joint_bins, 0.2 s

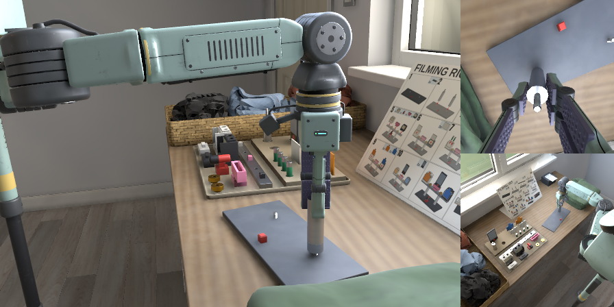R joints 77 98 -89 81 -82 92 -159, 703 -345 103, 0 0 -100, 29 96 0, 24. Torso joints 601. Base. Camera 464 -927 376, 17 94 -29, 98 -19 -5

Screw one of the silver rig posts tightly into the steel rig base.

128 127 127 128 127 127 128 30 128 128 128 128
